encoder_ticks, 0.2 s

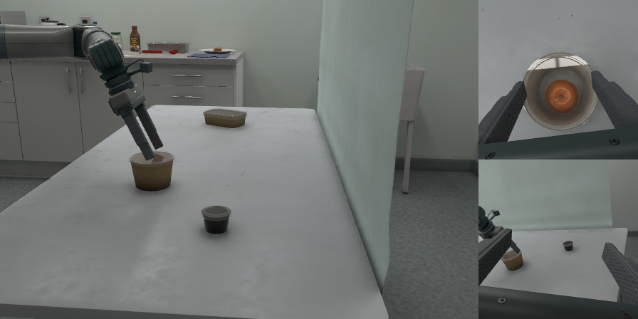R joints 34 13 -5 136 -113 78 17, 546 -31 331, 46 89 -7, 82 -45 -36, 128. L joints 74 87 -77 117 -116 79 71, 519 592 100, 32 26 -91, 62 -79 0, 92. Torso joints 598. Camera 1455 -160 435, -62 73 -29, 76 65 1
2435,2197,1989,3600,763,2930,2247,128,2889,3036,1168,3381,733,2945,2859,92,598

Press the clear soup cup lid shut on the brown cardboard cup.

2435,2196,1988,3599,763,2930,2246,128,2873,3032,1159,3372,725,2922,2860,92,598
